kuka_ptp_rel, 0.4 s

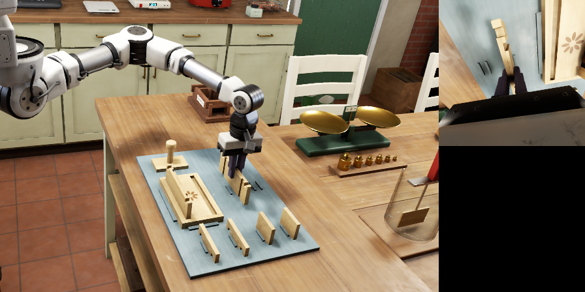R joints -28 98 97 95 83 83 31, 749 -176 72, -1 0 -100, -99 11 1, 11. Torso joints 627. Base. Camera 139 -1009 748, 48 72 -50, 87 -49 12

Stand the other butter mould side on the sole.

PTP_REL {A1 -0.55, A2 2.18, A3 -2.49, A4 6.49, A5 -7.34, A6 5.25, A7 -5.49}
GRIP(0.0)
